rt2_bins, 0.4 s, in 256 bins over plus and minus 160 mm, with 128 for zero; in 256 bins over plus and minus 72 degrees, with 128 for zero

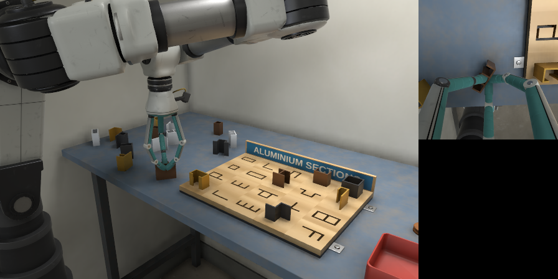R 349 -70 842, 0 0 -100, -50 -86 0, 0, tips 0 -7 200, 5 4 199, -5 4 199. Base. Camera -139 -729 1217, 66 67 -35, 71 -71 -2

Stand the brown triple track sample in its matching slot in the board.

0 129 112 161 128 128 120 255 128 128 128 128 128 128 127 127 128 128 128 128
